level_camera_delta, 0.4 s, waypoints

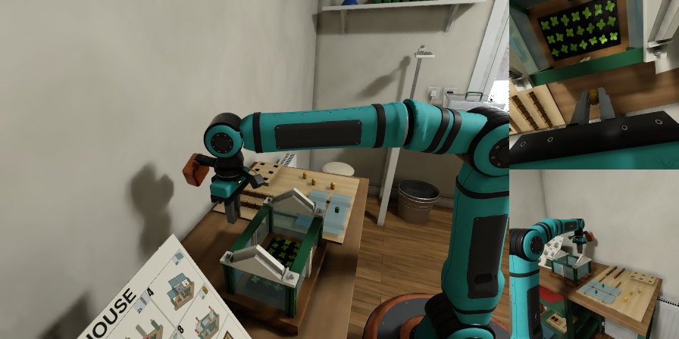R -73 452 595, 0 100 1, -43 1 -90, 17. Camera 620, -2 47 88, 100 4 0

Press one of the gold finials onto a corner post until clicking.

R492478395499500500483
